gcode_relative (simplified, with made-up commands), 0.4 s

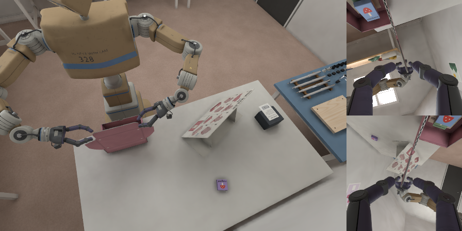R 503 -100 289, 9 91 -41, -96 -3 -26, 31, tips 0 -24 146, 0 23 147. L 497 137 287, 13 -90 -42, 97 2 25, 28, tips 0 22 146, 0 -23 147. Base. Camera 892 170 1023, -46 15 -88, 28 96 2

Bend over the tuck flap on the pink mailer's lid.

T1 G91 G1 X2.6 Y19.7 Z-9.5 A0.0 B0.0 C0.0 S18.1
T1 M100 (thumb) 0.0 4.8 -0.1
T1 M100 (index) 0.0 -5.3 0.0
T2 G91 G1 X3.1 Y-19.8 Z-9.0 A0.0 B0.0 C0.0 S13.3
T2 M100 (thumb) 0.0 -7.2 0.0
T2 M100 (index) 0.0 4.2 0.0
